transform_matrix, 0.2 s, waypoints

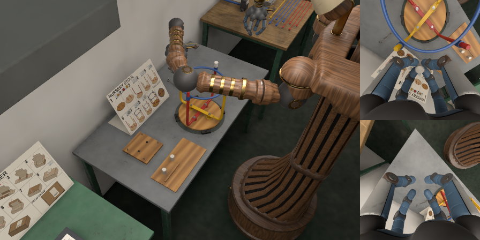R 539 -474 388, 0 0 -100, 4 100 0, 40, tips 0 -30 179, 30 0 179, 0 30 179, -30 0 179. L 749 109 379, -1 0 -100, -100 5 1, 17, tips 0 18 177, 18 0 178, 0 -18 178, -18 0 178. Base. Camera -38 1306 1579, 35 -55 -75, -84 -54 1
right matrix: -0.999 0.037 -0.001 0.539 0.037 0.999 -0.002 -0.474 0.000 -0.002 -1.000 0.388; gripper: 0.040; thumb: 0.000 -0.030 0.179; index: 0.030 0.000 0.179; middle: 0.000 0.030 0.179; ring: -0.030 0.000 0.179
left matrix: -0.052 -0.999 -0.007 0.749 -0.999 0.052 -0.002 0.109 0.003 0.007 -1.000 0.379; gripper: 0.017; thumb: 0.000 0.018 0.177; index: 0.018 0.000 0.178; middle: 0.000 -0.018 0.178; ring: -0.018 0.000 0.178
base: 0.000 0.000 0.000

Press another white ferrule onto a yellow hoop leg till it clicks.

right matrix: -0.999 0.036 0.000 0.539 0.036 0.999 -0.001 -0.474 0.000 -0.001 -1.000 0.388
left matrix: -0.052 -0.999 -0.002 0.761 -0.999 0.052 -0.004 0.063 0.004 0.002 -1.000 0.397; gripper: 0.002; thumb: 0.000 -0.012 0.155; index: -0.026 -0.001 0.140; middle: 0.000 0.025 0.142; ring: 0.027 0.002 0.141
